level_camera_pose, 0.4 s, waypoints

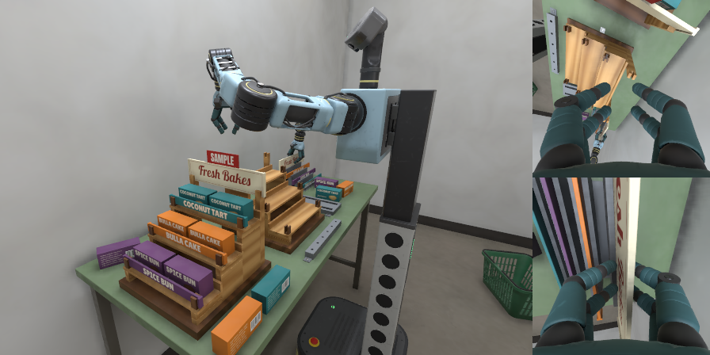R 181 423 1649, -15 98 9, -82 -18 54, 9, tips 19 -13 131, 19 12 130, -19 12 130, -19 -13 130. L -129 124 943, 5 97 24, -98 0 19, 28, tips 19 22 131, 19 -22 131, -19 -22 131, -19 22 131. Base. Camera 532, 0 31 95, 100 0 0
R545606662485598509418482554009t500500500i500500500m500500500r500500500 L468531486505597524402500519028t500500500i500500500m500500500r500500500 B500500500

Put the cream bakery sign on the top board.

R545606662485598510418482554001t500504500i500497501m500496501r500498501 L468531486505597524402500519027m500501500
